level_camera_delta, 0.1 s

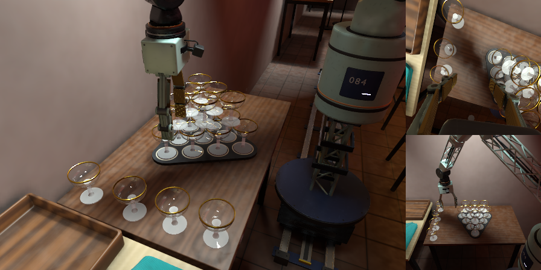R -80 412 662, 2 100 1, 22 -2 98, 106. Base. Camera 647, 0 57 82, 100 0 0

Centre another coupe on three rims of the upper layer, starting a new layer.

R459516458498497502500 B500500500
